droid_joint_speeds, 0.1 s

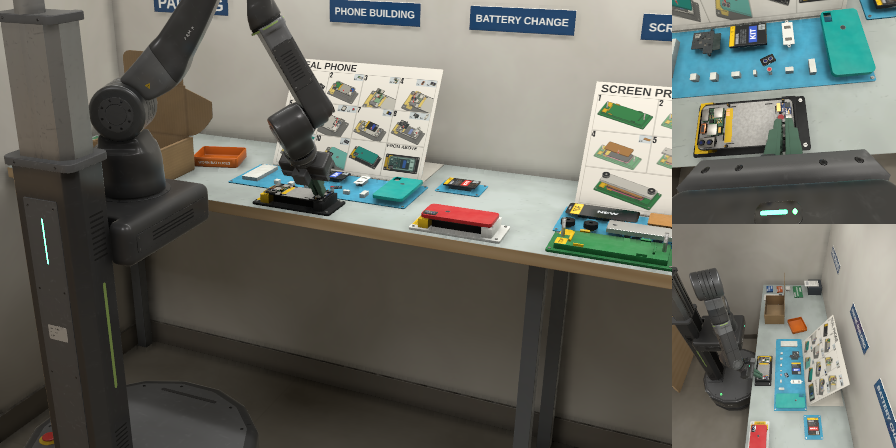R joints 69 46 106 72 36 50, 301 -334 45, 60 -1 -80, -2 -100 0, 4. Torso joints 459. Camera -1311 -1083 646, 85 37 -36, 40 -92 0

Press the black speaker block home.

[0.01, -0.13, 0.04, -0.13, 0.03, 0.15, 0.94, 0.000]
